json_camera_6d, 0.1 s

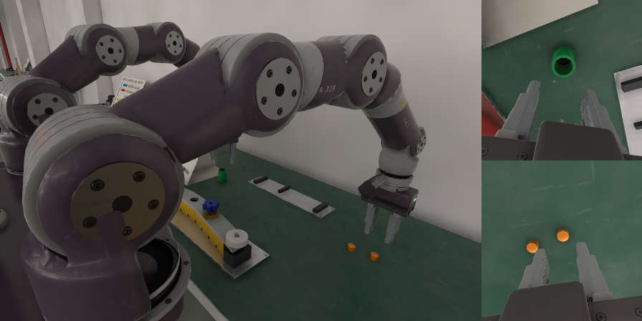R 322 166 627, -2 93 37, 67 29 -69, 36. L -60 1 961, -1 93 36, 98 -6 19, 52. Base. Camera 453, 2 -93 -37
{"right": {"position": [0.322, 0.166, 0.627], "rotation": [0.746, -0.228, 0.626, 0.666, 0.289, -0.688], "gripper": 0.036}, "left": {"position": [-0.060, 0.001, 0.961], "rotation": [-0.203, -0.359, 0.911, 0.979, -0.060, 0.194], "gripper": 0.052}, "base": [0.000, 0.000, 0.000]}

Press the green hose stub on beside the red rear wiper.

{"right": {"position": [0.322, 0.166, 0.628], "rotation": [0.746, -0.230, 0.625, 0.666, 0.289, -0.688], "gripper": 0.036}, "left": {"position": [-0.060, 0.001, 0.962], "rotation": [-0.201, -0.360, 0.911, 0.979, -0.061, 0.193], "gripper": 0.052}, "base": [0.000, 0.000, 0.000]}
